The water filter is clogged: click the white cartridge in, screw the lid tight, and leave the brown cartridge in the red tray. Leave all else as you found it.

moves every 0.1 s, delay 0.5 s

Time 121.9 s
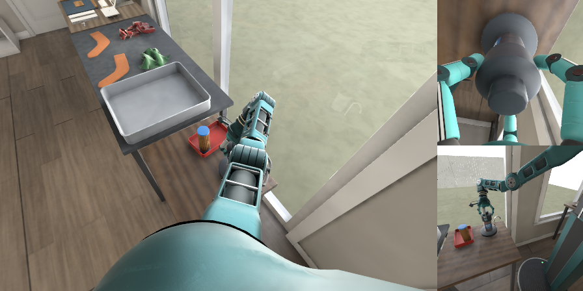C555 R520676369500600500595500530075t500453652i538522652m461523652e519609313 E486555

R500499501500518500500
R500499502500516500500
R499499502500515500500
R499499502501515500500
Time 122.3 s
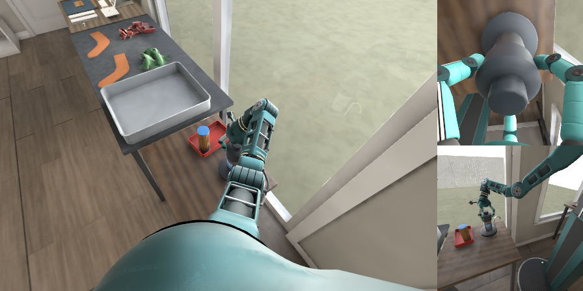C555 R520676369500600499598500479074t500453652i538522652m461523652e518620304 E486555

R500499502501516500500
R500499502500516499500
R500499502500516499500
R500499502500516500500
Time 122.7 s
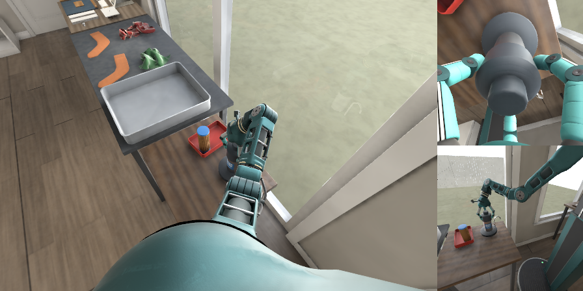C555 R520676369500600499588500453074t500453652i538522652m461523652e516624299 E486555

R500499502501516500500
R500499502500516500500
R500499503500516499500
R500499503500517499500
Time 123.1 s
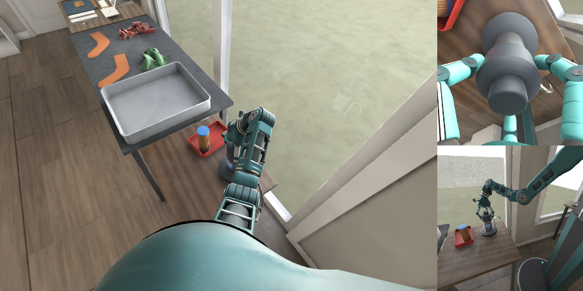C555 R520676369500600500576500435074t500453652i538522652m461523652e515628296 E486555

R500500500500498500500
hold
hold
hold
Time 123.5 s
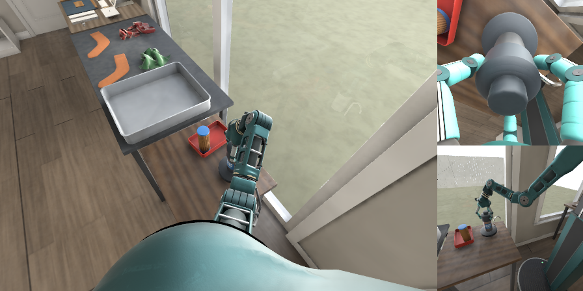C555 R520676369499600500561500421074t500453652i538522652m460523652e513630293 E486555

hold
R501500499500503500500t500527493i468483488m532482488
R501500499500505500500t500510498i487493497m513493497
Rt500499500i500500501m500500501
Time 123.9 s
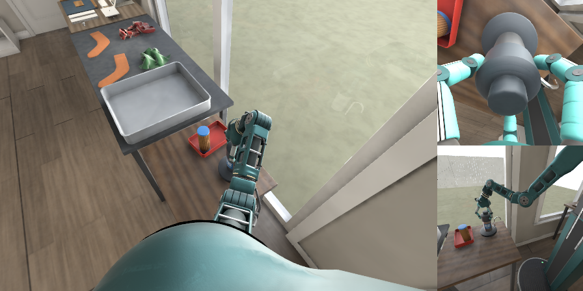C555 R520676369499600500560500420074t500453652i538522652m461523652e513630292 E486555

Rt500499500i501500500m499500500
Rt500499500i501501500m499501500
R500499500500502500500t500499500i501501500m499501500
R500491500500508500500t500496500i505503500m496503500
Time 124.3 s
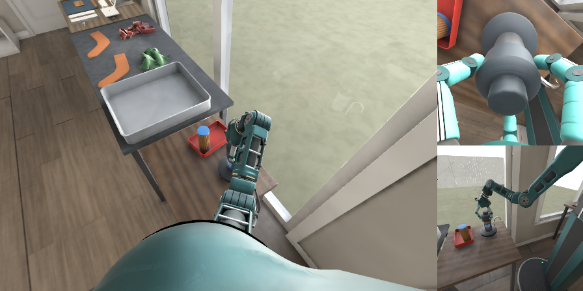C555 R520676369500600500558500419075t500453652i538522652m461523652e513630292 E486555

R500483500500514500500t500490500i511506500m491505500
R500478500500517500500t500485500i514508500m487507500
R499478499500518500500t500484500i516509500m485508500
R499478498500518500500t500491500
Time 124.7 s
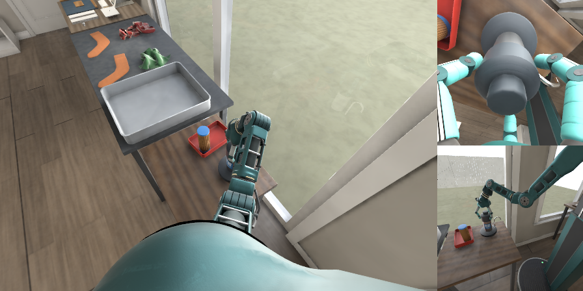C555 R520676369500600500557500418080t500449652i540523652m459524652e512631292 E486555

R499478496501517499500t500497500
R499478493507510498500
R498478489513502497500
R497477486517497496500
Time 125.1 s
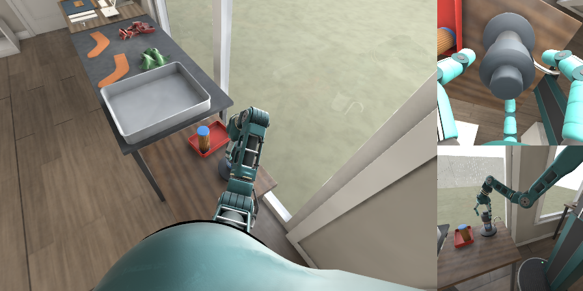C555 R520669369500600500539500408106t500436652i552530653m448530653e511631292 E486555

R497477485518496495500
R497478484518496495500
R497479485517497495500
R498479485517497495500
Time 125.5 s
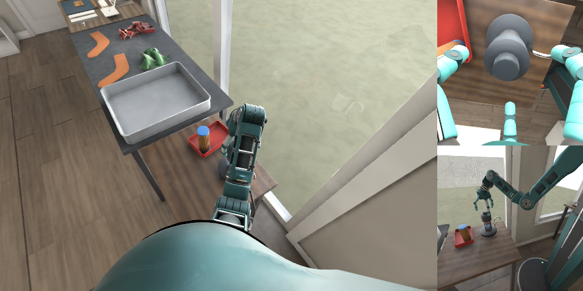C555 R520660367501600507521507403122t500431652i560535653m440534653e509633289 E486555

R498479485517497496500
R498479484517496496500
R497479484517496496500
R497480486517497496500
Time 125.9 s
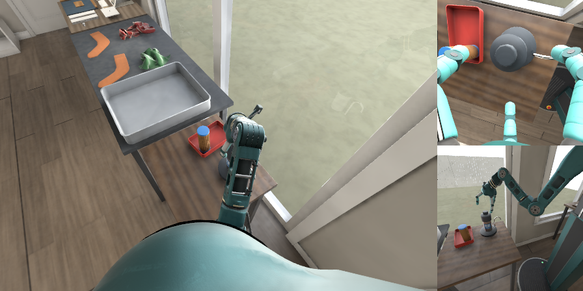C555 R519650361507594533527530409122t500431652i560535653m440534653e507640277 E486555

R498483488514498496500
R499490493509499498500
hold
hold
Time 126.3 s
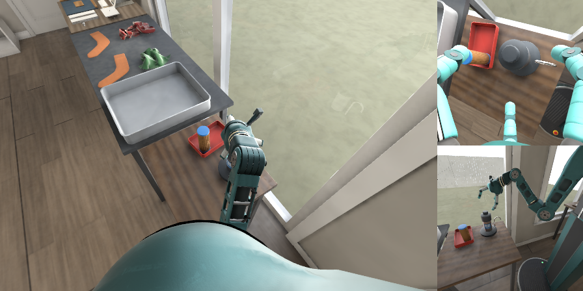C555 R518641356511583555534549420122t500431652i560535653m440534653e504644263 E486555

hold
hold
hold
R499500499
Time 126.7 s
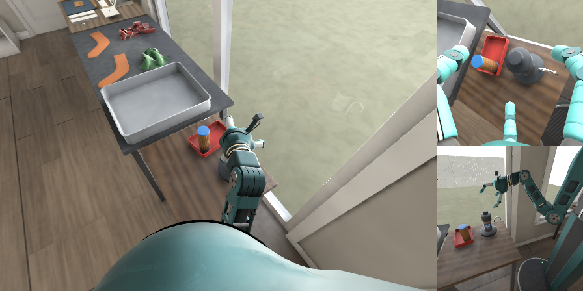C555 R517634352512571569538561430122t500431652i560535653m440534653e501646252 E486555

hold
hold
hold
hold
hold
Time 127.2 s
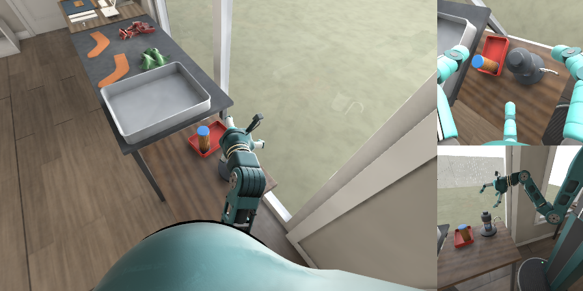C555 R517635352512572569538561430122t500431652i560535653m440534653e501646252 E486555

hold
hold
hold
hold
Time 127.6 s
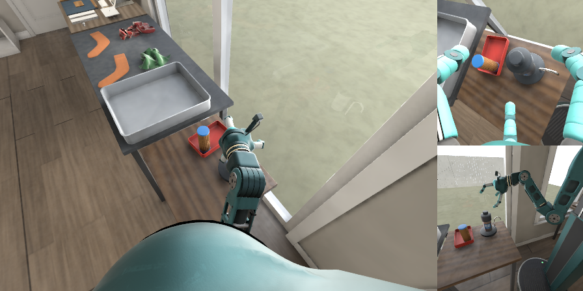C555 R517635352512572569538561430122t500431652i560535653m440534653e501646251 E486555

hold
hold
hold
hold
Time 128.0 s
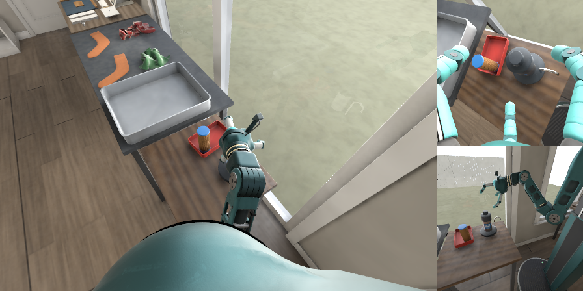C555 R517635352512572569538561430122t500431652i560535653m440534653e501646252 E486555

done
